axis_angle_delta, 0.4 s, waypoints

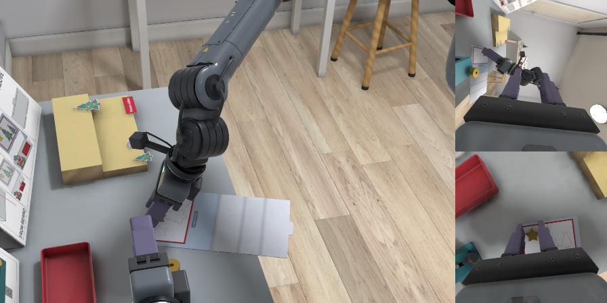R 474 -314 47, 42 -14 -90, -32 -95 0, 29. L 512 -79 241, -1 -100 0, 0 0 100, 41. Camera 550 529 911, -19 -74 -65, -97 23 2

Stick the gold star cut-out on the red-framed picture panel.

right position: -0.1 0.7 -0.3; rotation: -0.10 -0.09 -0.99 0.6; gripper: 2.6
left position: 0.0 0.0 0.0
